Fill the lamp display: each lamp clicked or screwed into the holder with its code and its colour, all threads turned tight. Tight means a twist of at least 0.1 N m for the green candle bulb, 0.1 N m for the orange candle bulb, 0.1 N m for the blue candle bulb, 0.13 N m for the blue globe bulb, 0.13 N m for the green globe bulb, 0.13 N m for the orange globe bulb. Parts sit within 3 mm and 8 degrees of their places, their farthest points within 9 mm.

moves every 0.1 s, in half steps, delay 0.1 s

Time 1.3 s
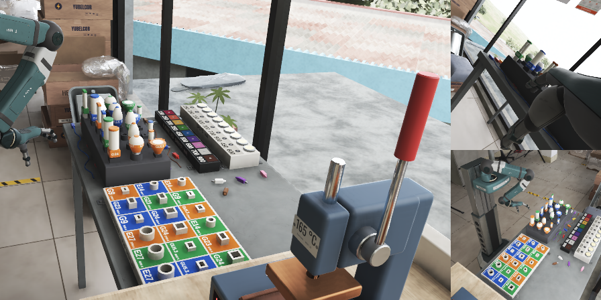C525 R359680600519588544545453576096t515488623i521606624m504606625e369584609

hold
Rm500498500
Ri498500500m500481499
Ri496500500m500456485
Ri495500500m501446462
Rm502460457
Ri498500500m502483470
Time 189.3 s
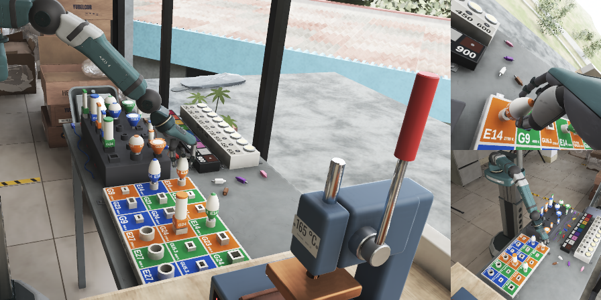C525 R483668578500600500600500505017t500524625i530567625m507544570e385561569

Rt504511499i497490498
Rt509513499i492487497
Rt511508500
Rt511507500i494491497
Rt511507500i493491497
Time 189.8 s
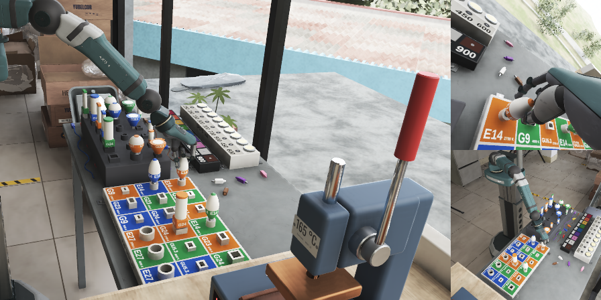C525 R483668578500600500600500505006t499532624i531560625m507544570e385561569

Rt512507499i492492497
Rt513508498i492492496
Rt514509497i492491496
R499502498t514511497i493490496
Rt513512496i494488496
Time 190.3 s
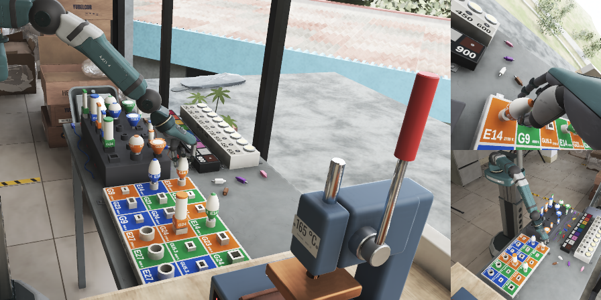C525 R483668578500600500600500505015t506526624i522566625m507544570e385561569

Ri495488496
Rt503500500i496500500
Rt501497500i499503500
Rt500496500i501504500
Rt497497500i503503500
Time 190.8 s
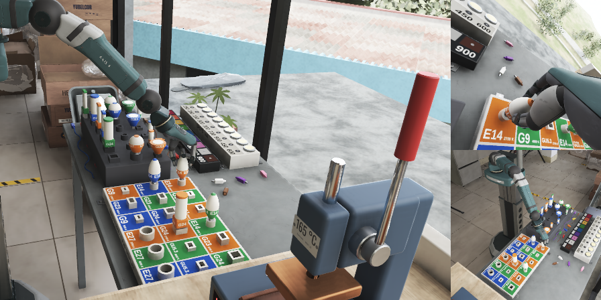C525 R483668578500600500600500505020t514522624i515570625m507544570e385561569

Rt490500500i509500500
Rt484505500i514495500
Rt484509500i515492500
Rt491509500i509491500
Rt501511500i501490499
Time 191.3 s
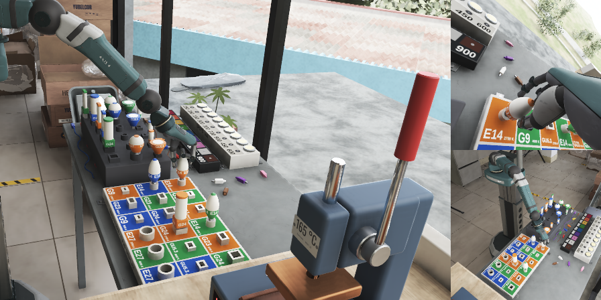C525 R483668578500600500600500505014t497526625i532566625m507544570e385561569

Rt508513499i494488497
Rt510513498i492488496
Rt511507500i493490497
R500500500t511507500i493491497
Rt512507499
